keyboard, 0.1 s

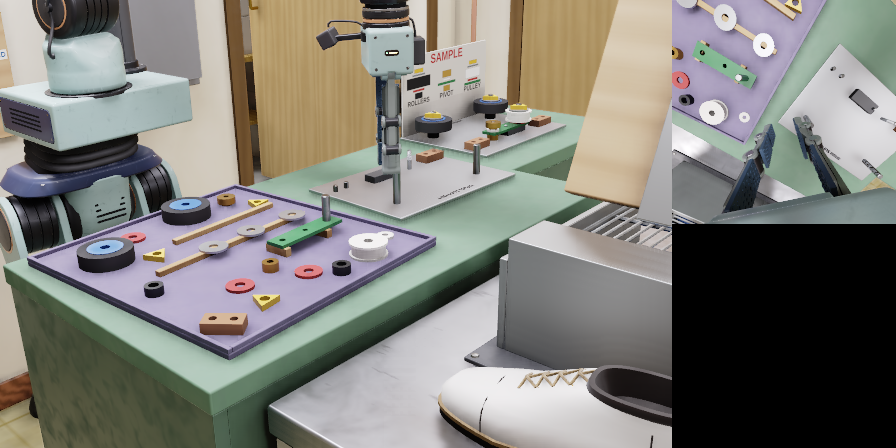R 64 316 1090, 0 100 0, -9 0 100, 35. Base. Camera 417, -1 36 93, 100 4 0

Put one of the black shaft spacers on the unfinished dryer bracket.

> a7 s22 e3
